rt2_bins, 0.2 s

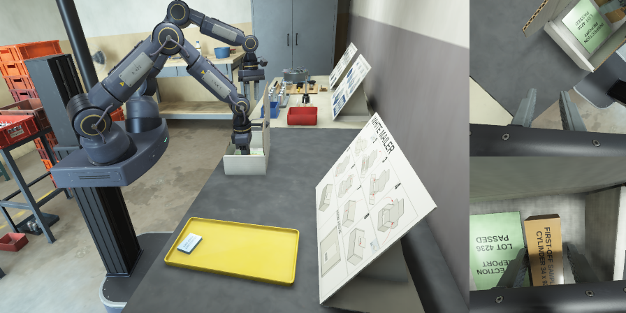R 523 -20 32, 5 0 -100, -8 -100 0, 53. L 547 250 202, -1 -18 -98, -82 -56 11, 31. Base. Camera 609 -971 541, -12 88 -46, 99 9 -9

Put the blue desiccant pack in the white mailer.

0 127 128 140 128 128 128 133 128 128 128 128 128 128 182 128 128 128
